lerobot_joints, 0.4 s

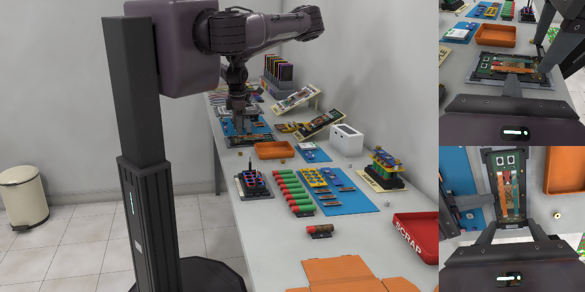R joints 92 7 -112 112 -68 -6 47, 316 21 916, 0 0 -100, -55 -83 0, 71. L joints 77 33 -120 82 -29 49 -154, 389 33 874, -46 -71 -52, -84 55 0, 0. Torso joints 801. Base. Camera -562 -950 1391, 58 72 -39, 77 -64 -3
{"right_j1.pos": 92.4, "right_j2.pos": 7.3, "right_j3.pos": -112.4, "right_j4.pos": 111.9, "right_j5.pos": -68.2, "right_j6.pos": -6.0, "right_j7.pos": 46.6, "right_grip.pos": 64, "left_j1.pos": 77.1, "left_j2.pos": 32.6, "left_j3.pos": -120.3, "left_j4.pos": 81.9, "left_j5.pos": -29.3, "left_j6.pos": 48.7, "left_j7.pos": -153.7, "left_grip.pos": 0, "t1.pos": 801.1, "forward.pos": 0.0, "left.pos": 0.0, "turn_left.pos": 0.0}

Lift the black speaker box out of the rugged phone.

{"right_j1.pos": 95.5, "right_j2.pos": 16.0, "right_j3.pos": -113.3, "right_j4.pos": 108.3, "right_j5.pos": -67.4, "right_j6.pos": -1.6, "right_j7.pos": 34.5, "right_grip.pos": 56, "left_j1.pos": 75.2, "left_j2.pos": 31.3, "left_j3.pos": -119.7, "left_j4.pos": 82.2, "left_j5.pos": -28.3, "left_j6.pos": 47.4, "left_j7.pos": -153.2, "left_grip.pos": 0, "t1.pos": 800.3, "forward.pos": 0.0, "left.pos": 0.0, "turn_left.pos": 0.0}
